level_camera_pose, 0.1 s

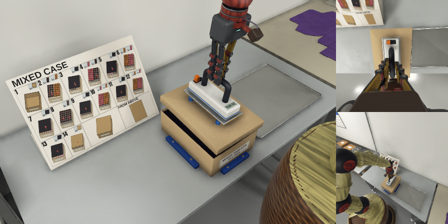R 138 505 683, -8 100 1, 79 6 61, 17. Base. Camera 778, -1 69 72, 100 1 0
R534626421492600501579506561017 B500500500

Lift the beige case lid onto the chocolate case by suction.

R534627420491600501579506561009
